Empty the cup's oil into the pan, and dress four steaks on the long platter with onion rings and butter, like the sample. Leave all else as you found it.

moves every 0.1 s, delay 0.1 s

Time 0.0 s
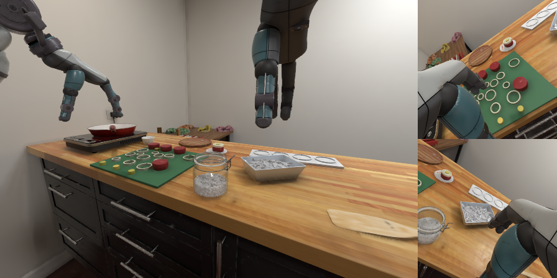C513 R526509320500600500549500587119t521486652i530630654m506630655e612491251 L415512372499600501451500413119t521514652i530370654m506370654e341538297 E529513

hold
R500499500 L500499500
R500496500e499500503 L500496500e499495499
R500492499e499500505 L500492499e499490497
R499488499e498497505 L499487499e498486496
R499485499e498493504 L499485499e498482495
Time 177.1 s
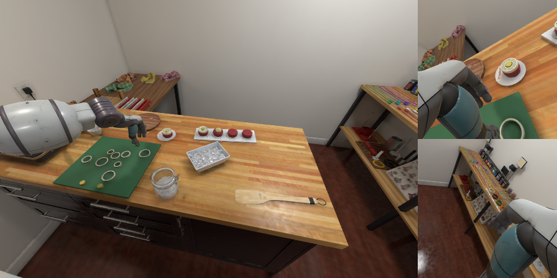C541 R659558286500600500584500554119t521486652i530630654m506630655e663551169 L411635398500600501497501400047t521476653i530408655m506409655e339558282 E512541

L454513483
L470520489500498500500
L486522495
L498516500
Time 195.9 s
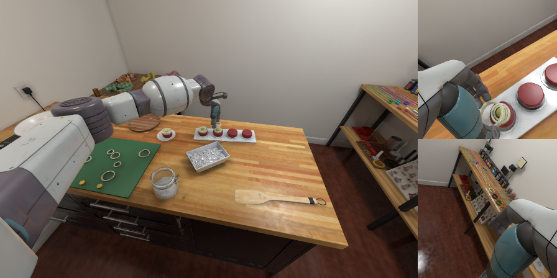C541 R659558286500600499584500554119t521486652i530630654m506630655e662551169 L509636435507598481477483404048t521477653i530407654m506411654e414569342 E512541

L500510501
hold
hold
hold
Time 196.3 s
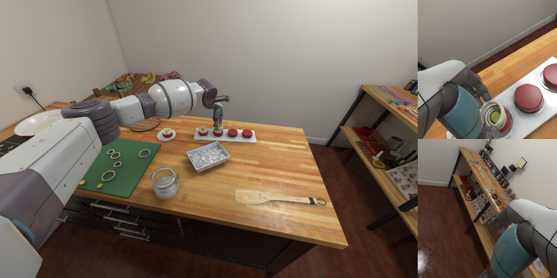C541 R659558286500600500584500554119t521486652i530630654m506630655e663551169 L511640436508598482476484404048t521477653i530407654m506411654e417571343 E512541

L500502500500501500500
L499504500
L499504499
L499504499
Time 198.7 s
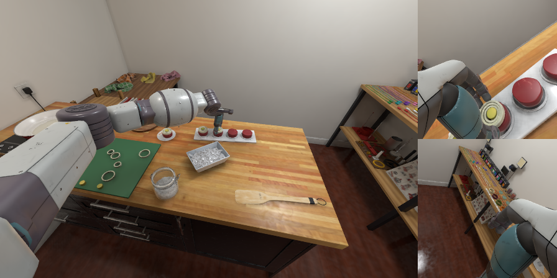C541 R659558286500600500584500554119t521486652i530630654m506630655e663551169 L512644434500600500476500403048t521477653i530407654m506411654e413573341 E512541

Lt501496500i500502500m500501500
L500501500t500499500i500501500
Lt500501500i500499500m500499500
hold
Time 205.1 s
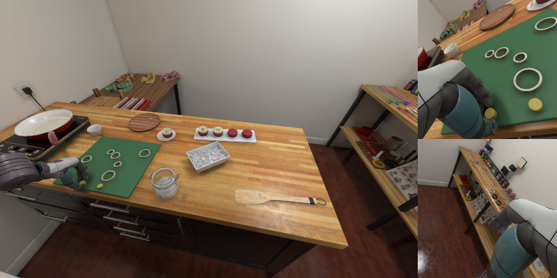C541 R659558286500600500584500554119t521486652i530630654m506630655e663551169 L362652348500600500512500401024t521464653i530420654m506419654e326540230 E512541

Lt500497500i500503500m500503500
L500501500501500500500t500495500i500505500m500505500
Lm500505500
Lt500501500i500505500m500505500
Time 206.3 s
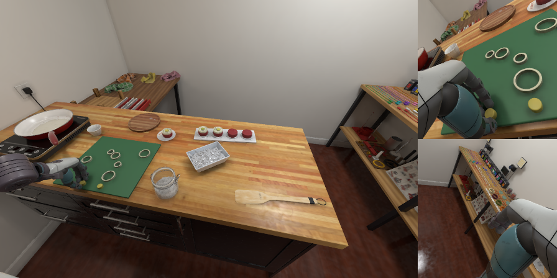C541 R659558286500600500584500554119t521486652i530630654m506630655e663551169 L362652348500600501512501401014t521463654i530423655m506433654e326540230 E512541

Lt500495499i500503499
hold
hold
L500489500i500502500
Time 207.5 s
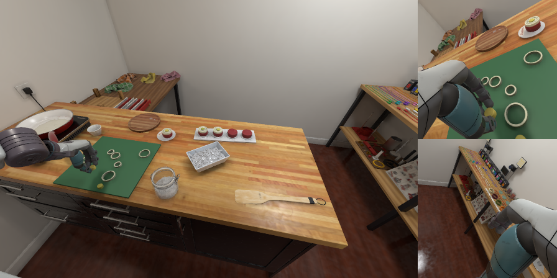C541 R659558286500600500584500554119t521486652i530630654m506630655e663551169 L379634357500600500508500400012t521460653i530423655m506432654e326541237 E512541

L554499527500504500500
L554500526500503500500
L554500526501503500500
L554500526501504500500t501497499i500504499m500501500
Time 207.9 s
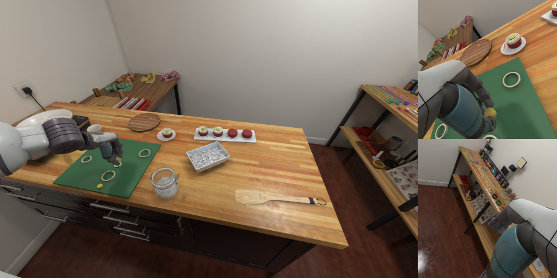C541 R659558286500600500584500554119t521486652i530630654m506630655e663551169 L401634368500600500503500400012t521460653i530423655m506432654e329548257 E512541

L554500527500504500500e519515552
L554500527500504500500
L554499527500504500500
L555501525500503500500
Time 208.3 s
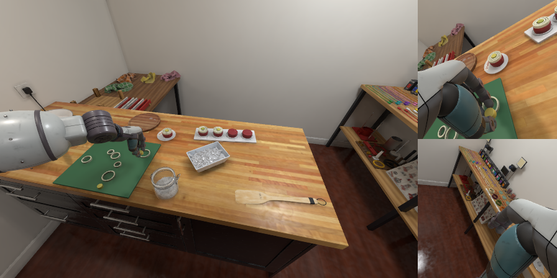C541 R659558286500600499584500554119t521486652i530630654m506630655e663551169 L423634379500600500498500400012t521460653i530424655m506433654e337554278 E512541

L554500526500503500500
L554501526500504500500e532511547
L554500526501504500500e534509545
L554499526501504500500e537509544
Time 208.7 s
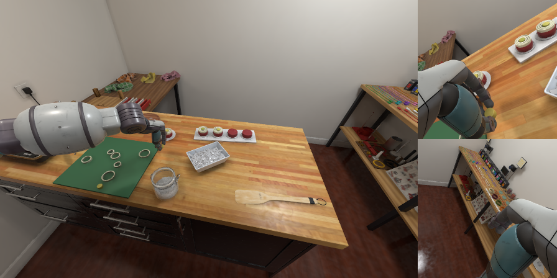C541 R659558286500600499584500554119t521486652i530630654m506630655e663551169 L445634389500600499493499400012t521460653i530424655m506433654e348560298 E512541

L554500526500503500500e538509541
L554500526500503500500e541508540
L554499526501504500500e542507537
L554500526501504500500e543507535
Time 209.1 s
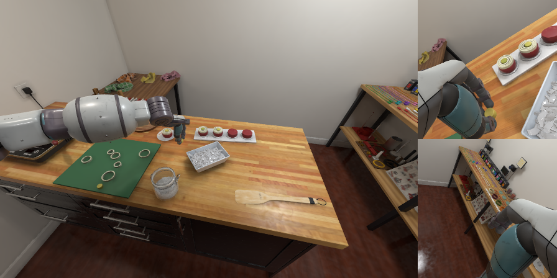C541 R659558286500600500584500554119t521486652i530630654m506630655e663551169 L467634400500600499488499401012t521460653i530424655m506433654e364564315 E512541

L553500526501503500500e545506532
L554500526500503500500e547506530
L554500526501504499500e548505528
L554501526501504499500e549505526
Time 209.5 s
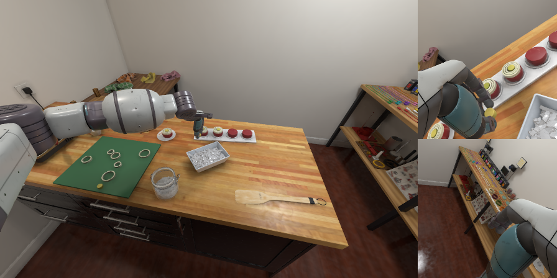C541 R659558286500600500584500554119t521486652i530630654m506630655e663551169 L488634411500600499483499401012t521460653i530424655m506433654e383566329 E512541

L553500526501504500500e550504524
L553498526501503500500e552502522
L553500526501503500500e554502519
L553500526501503500500e555502516
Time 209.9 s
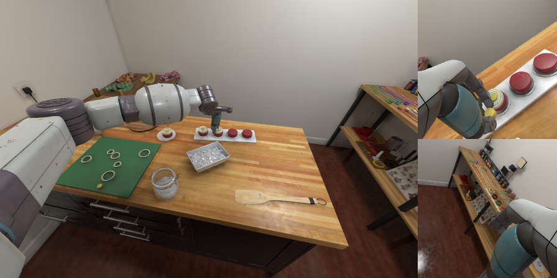C541 R659558286500600499584500554119t521486652i530630654m506630655e663551169 L510634421500600499478499402012t521460653i530424655m506433654e404567339 E512541

L551501525501504499500e554502513
L540508519
L525515513501502500500
L510517506
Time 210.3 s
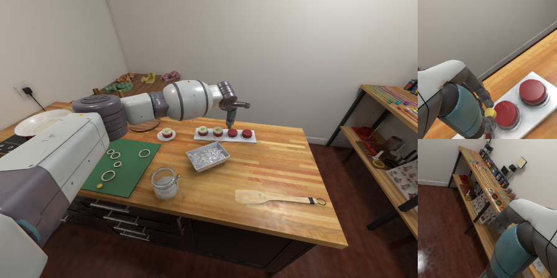C541 R659558286500600499584500554119t521486652i530630654m506630655e663551169 L530635431500600499474499404012t521460653i530424655m506433654e425568345 E512541

L501514502
L498507500
L499503500
hold
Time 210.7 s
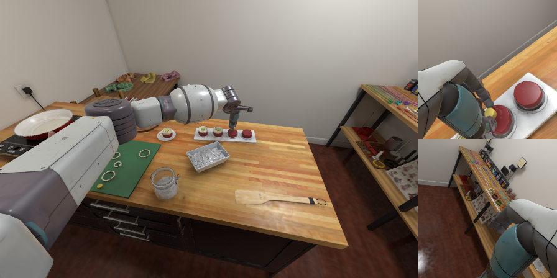C541 R659558286500600500584500554119t521486652i530630654m506630655e663551169 L533641433500600500473500404012t521460653i530424655m506433654e429571345 E512541

hold
hold
L501505499
L502510497
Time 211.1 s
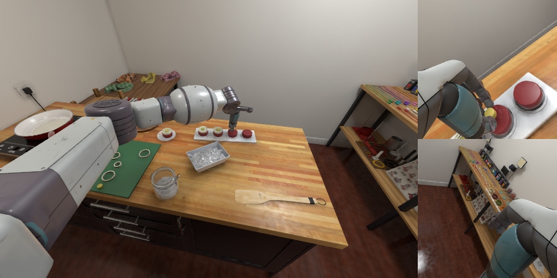C541 R659558286500600500584500554119t521486652i530630654m506630655e663551169 L533641433500600500473500404012t521460653i530424655m506433654e429571345 E512541

L502512497
L500509499
hold
hold
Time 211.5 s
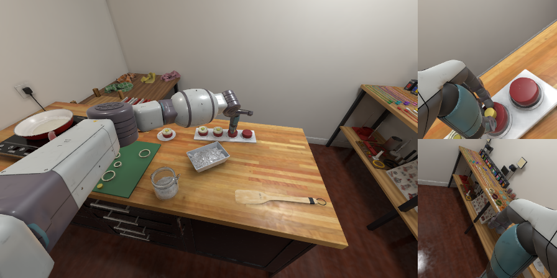C541 R659558286500600500584500554119t521486652i530630654m506630655e663551169 L534645432500600500473500404012t521460653i530424655m506433654e430574345 E512541

L500501500
hold
hold
L500500500t501498500i500501500
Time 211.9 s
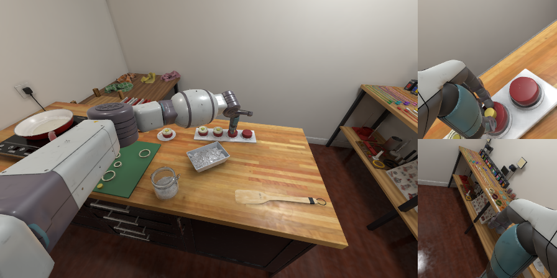C541 R659558286500600500584500554119t521486652i530630654m506630655e663551169 L534645432500600500473500404012t521460653i530424655m506433654e430574345 E512541

Lt500499500i500500501
Lt500501500i500499500m500499500
hold
Lt500501500i500498499m500498500
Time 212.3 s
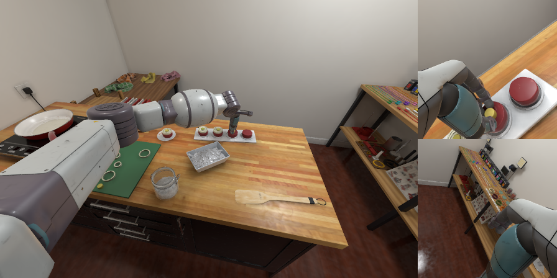C541 R659558286500600500584500554119t521486652i530630654m506630655e663551169 L534645432500600500473500404013t521461653i530423655m506433654e430574345 E512541

Lt500501500m500498500
Lt500505500i500494500m500494500
Lt500510499i500492500m500488500
Lt500513499i500492500m500485500
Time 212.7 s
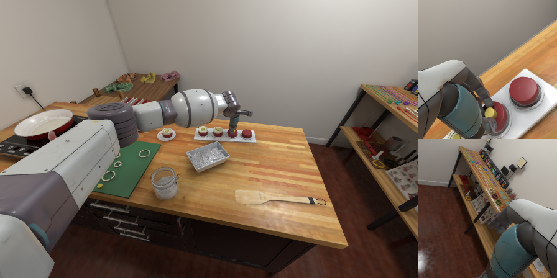C541 R659558286500600500584500554119t521486652i530630654m506630655e663551169 L534645432500600500473500404017t521463653i530420654m506430654e430574345 E512541

Lt500507500i500494500m500488501
Lt500500501
Li500499500
Li500501500
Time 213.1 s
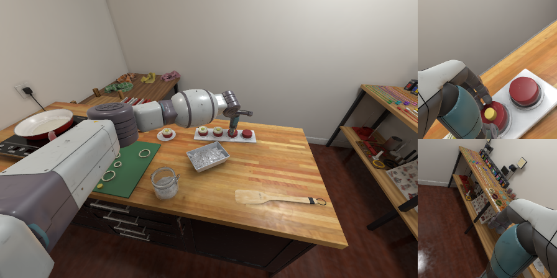C541 R659558286500600500584500554119t521486652i530630654m506630655e663551169 L534645432500600500473500404039t521473653i530412654m506415654e430574344 E512541

L500499500
Li500502501
hold
L499494500i500501500
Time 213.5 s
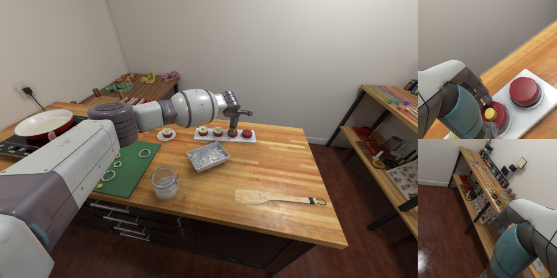C541 R659558286500600500584500554119t521486652i530630654m506630655e663551169 L534645432500600500473500404037t521470654i530413655m506414655e430574345 E512541

L499483500e496489502
L489474498e485485501
L472474493e468485498
L455483490e453490493
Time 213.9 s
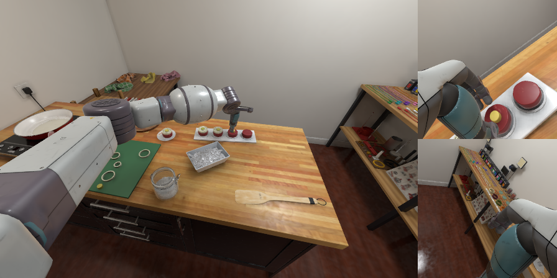C541 R659558286500600500584500554119t521486652i530630654m506630655e663551169 L532639431500600500473500404036t521470654i530414655m506414655e427570345 E512541

L445492488499499500500e447494488
L441499487e445497484
L441500487499499500500e446497481
L441501487e447497479
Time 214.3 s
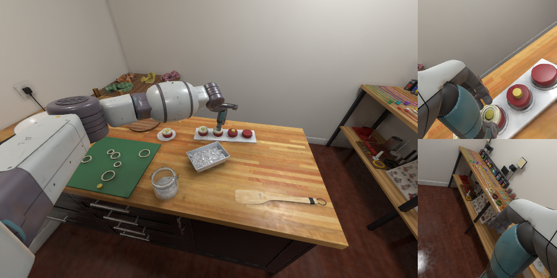C541 R659558286500600500584500554119t521486652i530630654m506630655e663551169 L512634427500600500474500404036t521470654i530414655m506414655e407567340 E512541

L442500487499499500500e449496477
L441501487e451496475
L441500487500499500500e453495473
L441500487e455494471
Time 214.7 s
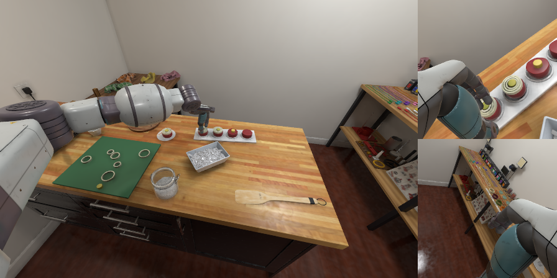C541 R659558286500600500584500554119t521486652i530630654m506630655e663551169 L488634421500600500475500403036t521470654i530414655m506414655e386566331 E512541

L442500487499499500500e457494470
L442501487e459494469
L442501487499499500500e461493468
L441500487e462492466
